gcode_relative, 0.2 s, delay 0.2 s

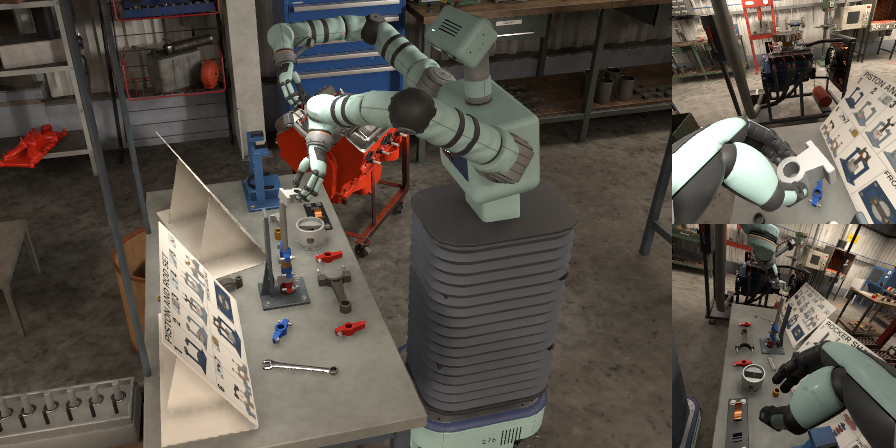R 454 -339 337, -39 27 -88, 57 82 0, 25, tips 13 20 105, 20 58 105, 6 58 106. L 550 160 315, 60 11 -79, 28 -96 7, 23, tips 12 -20 104, 20 -55 105, 5 -56 106. Base. Camera 755 1500 1074, -18 -83 -53, -97 22 -2

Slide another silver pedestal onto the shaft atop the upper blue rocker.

T1 G91 G1 X0.0 Y0.0 Z0.0 A0.0 B0.0 C0.0 S25.6
T2 G91 G1 X3.4 Y-9.7 Z3.3 A0.7 B2.1 C-5.5 S8.0
